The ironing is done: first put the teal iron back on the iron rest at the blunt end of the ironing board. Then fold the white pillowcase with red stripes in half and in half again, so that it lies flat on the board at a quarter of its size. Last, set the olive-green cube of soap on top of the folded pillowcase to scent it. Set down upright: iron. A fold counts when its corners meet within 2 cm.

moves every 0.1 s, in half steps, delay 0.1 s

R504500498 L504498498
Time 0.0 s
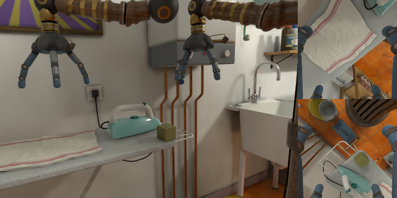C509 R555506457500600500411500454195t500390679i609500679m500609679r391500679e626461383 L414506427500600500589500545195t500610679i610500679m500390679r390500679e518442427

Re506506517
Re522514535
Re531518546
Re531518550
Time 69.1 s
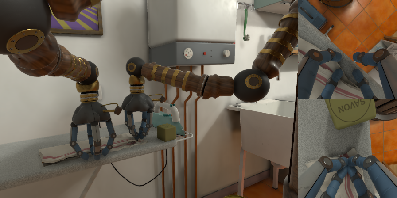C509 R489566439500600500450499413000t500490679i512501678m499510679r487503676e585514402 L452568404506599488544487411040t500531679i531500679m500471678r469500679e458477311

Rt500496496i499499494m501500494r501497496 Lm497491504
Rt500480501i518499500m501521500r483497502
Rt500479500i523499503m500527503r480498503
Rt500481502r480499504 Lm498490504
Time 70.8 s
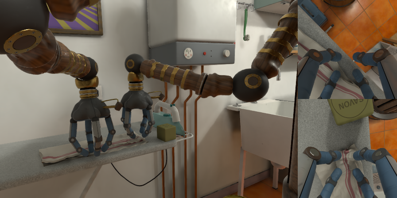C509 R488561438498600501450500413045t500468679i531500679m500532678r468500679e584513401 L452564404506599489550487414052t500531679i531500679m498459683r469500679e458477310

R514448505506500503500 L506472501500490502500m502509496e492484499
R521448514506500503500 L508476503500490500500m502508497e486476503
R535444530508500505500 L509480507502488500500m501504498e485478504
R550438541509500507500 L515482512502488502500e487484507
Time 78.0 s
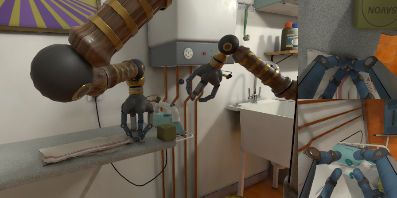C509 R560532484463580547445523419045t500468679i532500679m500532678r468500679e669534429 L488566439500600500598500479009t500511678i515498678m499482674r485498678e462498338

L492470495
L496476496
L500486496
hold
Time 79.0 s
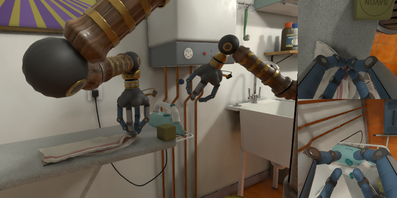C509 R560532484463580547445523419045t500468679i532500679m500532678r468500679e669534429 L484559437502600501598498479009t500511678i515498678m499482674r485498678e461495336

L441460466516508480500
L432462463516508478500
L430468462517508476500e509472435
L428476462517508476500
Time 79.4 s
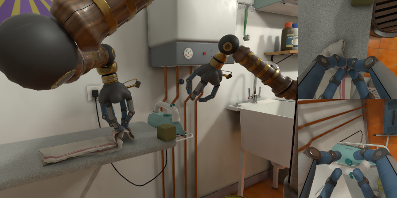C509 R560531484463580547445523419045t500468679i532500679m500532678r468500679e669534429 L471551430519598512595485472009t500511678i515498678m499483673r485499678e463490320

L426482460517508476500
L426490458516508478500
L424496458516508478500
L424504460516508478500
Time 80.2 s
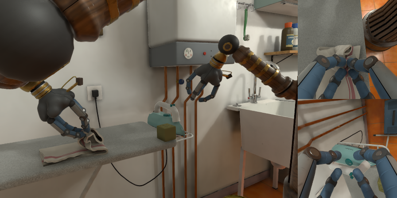C509 R560531484463580547445523419045t500468679i532500679m500532678r468500679e669534429 L438550413554578530581462455008t500511678i515498678m499483673r485499678e465486310

L449522472512506483500
L456520475509506487500
L458520477509506489500
L460520478509504487500
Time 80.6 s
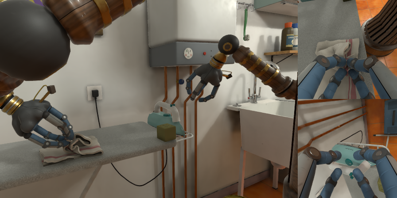C509 R560532484463580547445523419045t500468679i532500679m500532678r468500679e670534429 L426555407565568534573456447008t500511678i515498678m499484673r485499678e461486318

L462522478507504487500
L468520481507504491500
L475514485507504493500
L487506491
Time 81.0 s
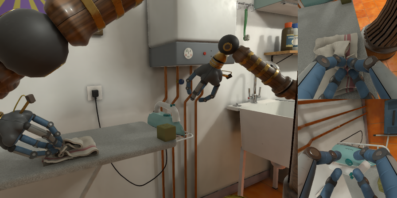C509 R560532484463580547445523419045t500468679i532500679m500532678r468500679e670534430 L418560403573558536567453442008t500511678i515498678m499484673r485499678e455485330

hold
hold
hold
hold
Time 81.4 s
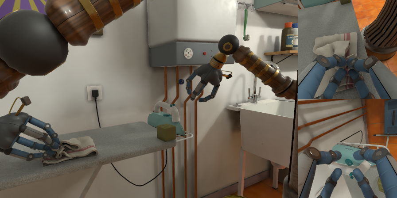C509 R560532484463580547445523419045t500468679i532500679m500532678r468500679e670534430 L417560402573557536566453441008t500511678i515498678m499484673r485499678e454485333

hold
Lt500477483i465502473m501524484r537501473
Lt500495493i486502488m501507495r515501488
Lt500518500i512502499m501487504r488501499
Lt500524501i522501501m501479506r478500501
Lt500525502i524500502m501476507r476499502
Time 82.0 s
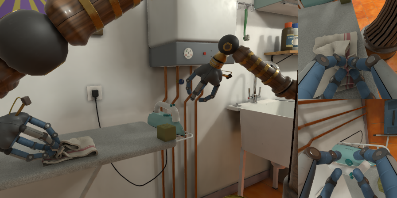C509 R560532484463580547445523419045t500468679i532500679m500532678r468500679e670534430 L417560402573558536566453441014t500516676i517500677m499483672r483501676e454484333

Lt500513501i516500502m500486504r484500502
Lt500503501i505500501m500495502r495500501
Lm500501500
hold
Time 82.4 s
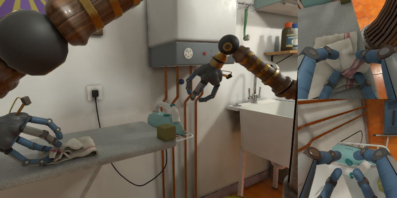C509 R560532484463580547445523419045t500468679i532500679m500532678r468500679e670534430 L417560402573558536566453441058t500539679i539500679m500461679r462500678e454484333

Lt500499500i499500500
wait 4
L500490498495500506500e495488487
L498478496488496517500e503482454
L497468494483494526500
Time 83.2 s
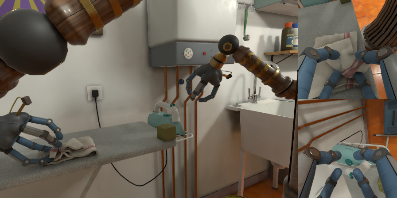C509 R560532484463580547445523419045t500468679i532500679m500532678r468500679e669534429 L416560402572559535567453442055t500537679i538500679m500463679r462500679e453484332

L497464494482494532500
L494464495482494532500
L492468497483494530500
L490470497483494530500e498468464
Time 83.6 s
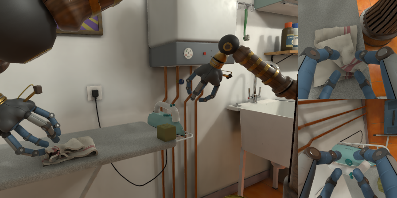C509 R560531484463580547445523419045t500468679i532500679m500532678r468500679e670534430 L414554401555578529579462451055t500537679i537500679m500463679r462500679e456479317

L488470497481494530500
L486472495481494532500
L488474495482494532500
L486472495483494530500
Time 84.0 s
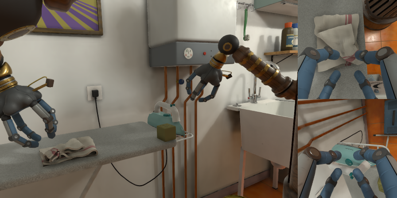C509 R560532484463580547445523419045t500468679i532500679m500532678r468500679e669534429 L410548400534592518588476459055t500537679i537500679m500463679r462500679e456472309

L486472495481494530500
L486474497481494530500e486464495
L486476497483494530500e486466499
L492482497488496523500e490476499
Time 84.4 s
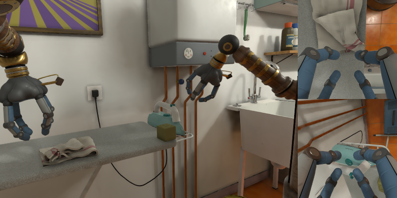C509 R560532484463580547445523419045t500468679i532500679m500532678r468500679e669534429 L406543398510599506594492466055t500537679i537500679m500463679r462500679e454465306

L498490498
hold
hold
hold
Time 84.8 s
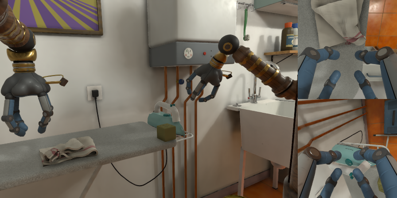C509 R560532484463580547445523419045t500468679i532500679m500532678r468500679e669534429 L404541398500600500595500468055t500537679i537500679m500463679r462500679e453462306

L517502508t500494500i495500500m500505500r505500500
L534504518
L553508530t500494500i495500500m500505500r505500500
L568512539t500495500i495500500m500505500r505500500
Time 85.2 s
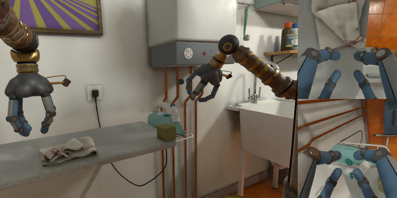C509 R560532484463580547445523419045t500468679i532500679m500532678r468500679e669534429 L407542400500600500595500468047t500533679i534500679m500466679r465500679e453463306

L574514544i495500500m500505500r505500500e498520520
L570512542t500496498i495500498m500504498r505500498e496514522
L555510532t500491495i487500494m500512494r513500494
L536506520t500501500i499500500m500501500r501500500
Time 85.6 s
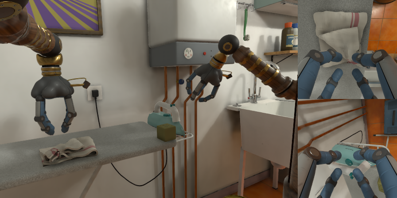C509 R560532484463580547445523419045t500468679i532500679m500532678r468500679e669534429 L422545409500600500595500468037t500527679i529500679m500471678r471500679e453467310

L519502508t500503502
hold
hold
Lm500499501
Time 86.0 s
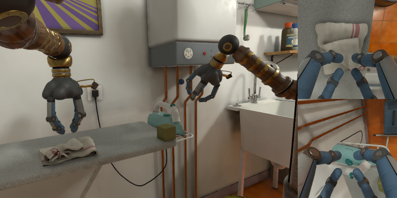C509 R560532484463580547445523419045t500468679i532500679m500532678r468500679e669534430 L426546412500600500595500468035t500527679i527500678m500473678r473500678e454469311

L504500500t500499500i499500501m500501501r501500501
L512514499500496500500t500496498i496500498m500504498r504500498
L522530498498492500500t500499500i499500500m500502500r501500500
L530542499500488500500
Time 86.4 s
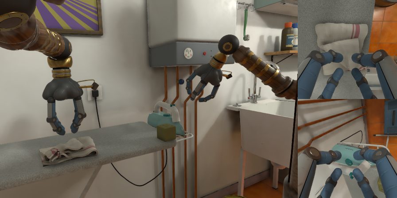C509 R560532484463580547445523419045t500468679i532500679m500532678r468500679e670534429 L427548412500600500595500469033t500526679i526500679m500473679r473500679e454470311

L532548499500486500500t500501501m500499501r499500501
L526544499500488502500e514528503
L516534500500492502500e508518503
L512526501e506514503
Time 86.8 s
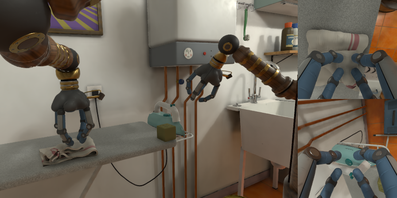C509 R560532484463580547445523419045t500468679i532500679m500532678r468500679e669534429 L433558412500600500598500478033t500526679i526500679m500474679r473500679e458477311

L506520501
L504518498
L502518498
L502510498
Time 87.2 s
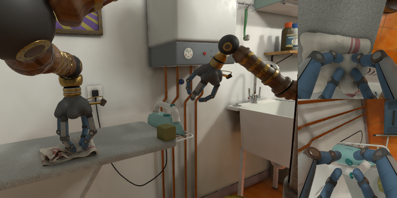C509 R560532484463580547445523419045t500468679i532500679m500532678r468500679e669534429 L434563412500600499598500480033t500526679i526500679m500474679r474500679e459480312

hold
Lt500497500i499500501m500502500r502500500
Lt500495500i496500501m500504500r505500500
Lt500495500
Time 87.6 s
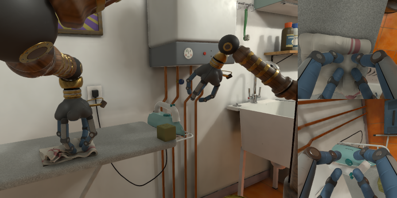C509 R560532484463580547445523419045t500468679i532500679m500532678r468500679e669534429 L434564412500600500598500480031t500526679i525500678m500475679r474500679e459480312

Lt500494500i495499500m500505500r505500500
Lt500494500i495499500m500505500r506500500
Lt500494500i495499500m500506500r506500500
Lt500493499i495500500m500506499r507500499
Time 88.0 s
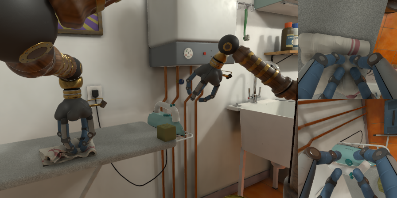C509 R560532484463580547445523419045t500468679i532500679m500532678r468500679e669534429 L434564412500600500598500480022t500520680i520500679m500478679r478500680e459480312

Lt500493499i494500500m500507499r508500499
Lt500493499i493500499m500508499r509500498
Lt500493499i492500499r504500498
Lt500492498i497500498m500502498
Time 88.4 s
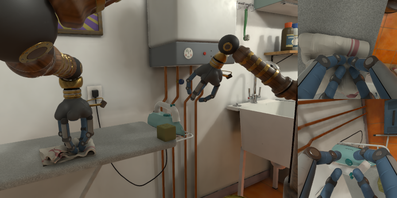C509 R560532484463580547445523419045t500468679i532500679m500532678r468500679e669534429 L434564412500600500598500480013t500514680i517500681m500482681r481500682e459480312

Lt500486492i479500488m500519489r523500488
Lt500476483i464500475m500535476r538500475
Lt500469476i454501463m500545465r548501463
hold
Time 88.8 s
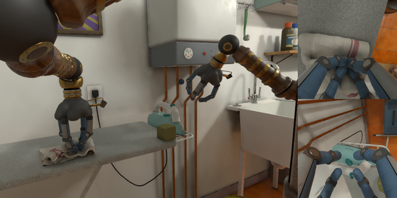C509 R560532484463580547445523419045t500468679i532500679m500532678r468500679e669534429 L434564412500600500598500480004t500509679i514499679m501486679r485499680e459480312

Lt500471478
hold
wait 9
L498488500
L494474501
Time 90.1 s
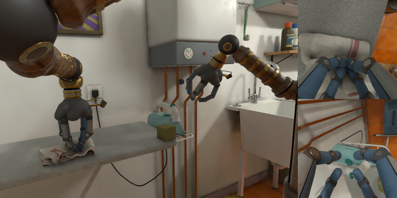C509 R560532484463580547445523419045t500468679i532500679m500532678r468500679e669534429 L434564412500600500598500480003t500509678i513499679m500487678r488500679e459480312

L492468501
L492470501r541500466
L494480501
hold
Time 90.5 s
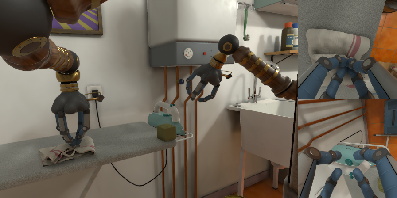C509 R560532484463580547445523419045t500468679i532500679m500532678r468500679e669534429 L432558412500600500598500480003t500509679i513500679m500487678r489500678e458478312

hold
hold
L494484501
L486472503
L483468504e485480506
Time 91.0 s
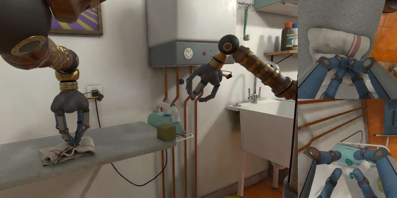C509 R560532484463580547445523419045t500468679i532500679m500532678r468500679e669534429 L431557413500600499598500480003t500509679i513500679m500487678r489500678e457477313

L485472504e485480506
L492482501
hold
hold
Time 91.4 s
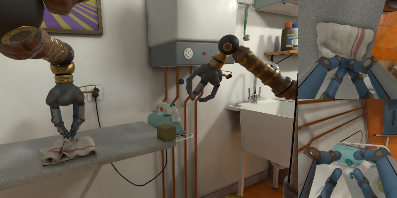C509 R560532484463580547445523419045t500468679i532500679m500532678r468500679e669534429 L427552413500600499598500480003t500509679i513500679m500487678r489500678e454473313

hold
hold
hold
L504498500
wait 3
L488498503501500490500
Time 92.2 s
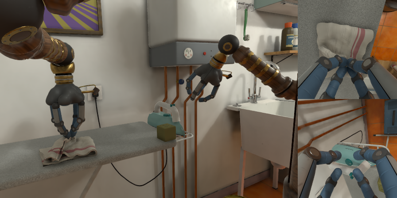C509 R560532484463580547445523419045t500468679i532500679m500532678r468500679e669534429 L427552414500600499598500480003t500509679i513500679m500487678r489500678e454473314

L471498507500500480500
L457498508499500474500
L453498509499500470500
L451502511499498470500m500541467
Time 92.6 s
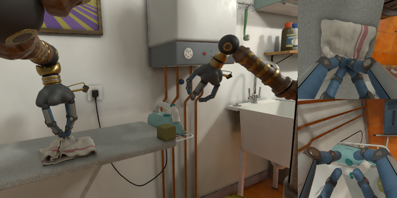C509 R560532484463580548445523419045t500468679i532500679m500532678r468500679e669534429 L421552415516599499597484479003t500509679i513500679m500487678r489500678e451473319

L453508511497500470500
L457516509499500470500
L459520510499500470500i457500465
L463522506499500474500
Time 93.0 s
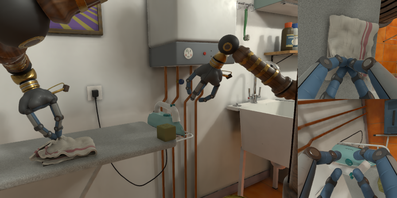C509 R560532484463580548445523419045t500468679i532500679m500532678r468500679e669534429 L411555417540592498590460480002t500510679i513500679m500488678r489501678e446472335

L467522507499500476500
L474522503498500480500
L479518504498500484500
L486512501497500488500
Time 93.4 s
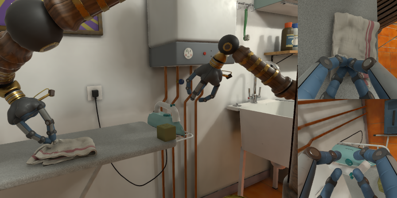C509 R560532484463580548445523419045t500468679i532500679m500532678r468500679e669534429 L404559419557582497580444480002t500510679i512501679m500488678r489501678e443471356

L494504499499500494500
L500500498
hold
hold
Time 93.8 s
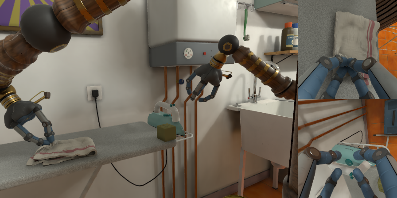C509 R560532484463580547445523419045t500468679i532500679m500532678r468500679e670534429 L402561419561579497578440480002t500510679i512501679m500488678r490501678e442471367

hold
hold
L502500496
L501502492
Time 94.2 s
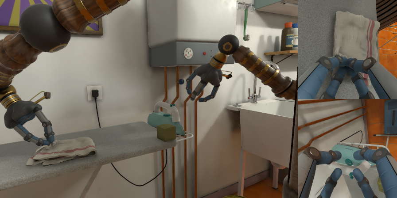C509 R560532484463580547445523419045t500468679i532500679m500532678r468500679e669534429 L402561419560580497578440481002t500510679i512501679m500488678r490501678e442471367

L499504490
L499504490i458499466m500539468r540499467
Lt500481485i471499477m500527479r527499478
Lt500507499i497499493m500501495r501499494
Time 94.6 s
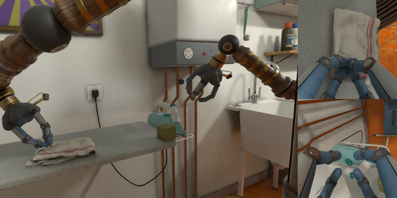C509 R560532484463580547445523419045t500468679i532500679m500532678r468500679e669534429 L401562418560580497578440481003t500510679i512501679m500488678r489501678e443471367

Lt500518500i517499499m500482500r481499500
Lt500518501i521498501m500478502r477498502
Lt500518501i522499503m500478504r477498504
Lt500508500i510500502m500490502r490499502
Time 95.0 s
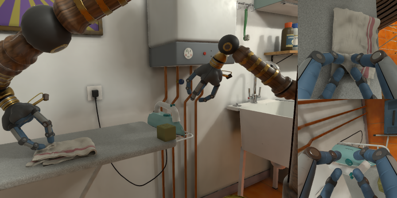C509 R560532484463580547445523419045t500468679i532500679m500532678r468500679e669534429 L401562418560580497578440481036t500527679i528500678m500472677r473500678e443471367

Lt500503500i502500501m500498501r498500501
hold
Lt500499500
Li499500500m500501500
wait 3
L502494498
L492486497501500506500
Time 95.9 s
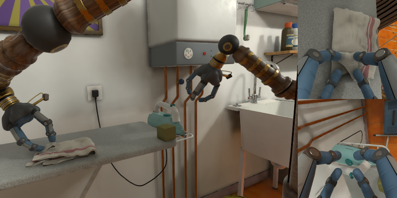C509 R560532484463580547445523419045t500468679i532500679m500532678r468500679e669534429 L401562418560580497578440481045t500532679i532500679m500468679r468500679e443471367

L484476496501502512500
L482470496503502514500e489478471
L486466497503502514500t500497500i497500500m500503500r503500500
L501460492502502516500t500495500i495500500m500505500r505500500
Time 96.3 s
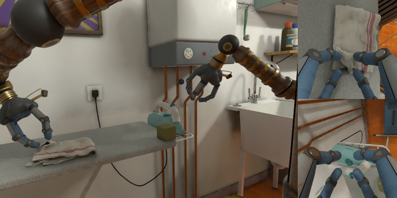C509 R560531484463580547445523419045t500468679i532500679m500532678r468500679e670534430 L397558417553584497582447479045t500532679i532500679m500468679r468500679e441468362

L517458488502504518500t500497499i495500498m500504498r505500498
L530458485502504520500t500488495i482500492m500517492r518500492
L544466487504504521500t500497499i495500498m500504498r505500498
L554474488504504521500t500492496i489500495m500511495r511500495
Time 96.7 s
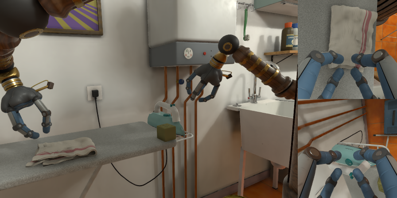C509 R560532484463580547445523419045t500468679i532500679m500532678r468500679e670534430 L401550415540592496589460476025t500523676i521500675m500479675r479500675e441466344

L564482489504504523500t500505503i508500505m500492505r492500505e520502422
L575494492503504524500i508500504m500493504r492500504
L587504491503506526500
L593508492503506528500
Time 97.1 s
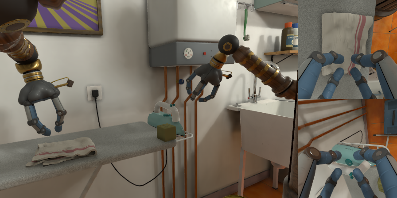C509 R560532484463580547445523419045t500468679i532500679m500532678r468500679e670534429 L414548413521598498594479472032t500526678i525500678m500474678r475500678e447467324

L591506494503506528500e534516443
L575504496504504521500e524510460
L551502497503504514500
L524502499
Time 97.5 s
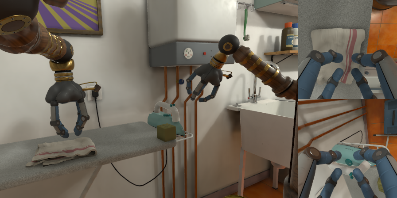C509 R560532484463580547445523419045t500468679i532500679m500532678r468500679e669534429 L431549411502600500595498469035t500527679i527500679m500473678r473500679e454471311

L508500499
hold
hold
L510512501
